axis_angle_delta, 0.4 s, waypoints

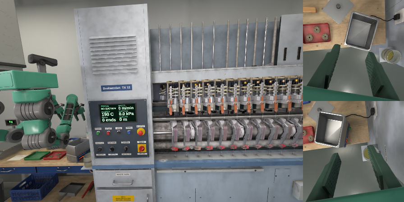R 463 -5 1380, 38 15 -91, 34 -94 -1, 52. L 470 239 1377, 36 -3 -93, -7 -100 0, 50. Base. Camera -409 -996 1683, 95 28 -13, 28 -96 -4

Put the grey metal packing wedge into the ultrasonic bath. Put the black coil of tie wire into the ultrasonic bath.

right position: 0.0 0.0 -0.1; rotation: -0.09 -0.91 -0.41 0.6
left position: 0.0 0.0 0.0
base: -1.5 -1.0 0.8
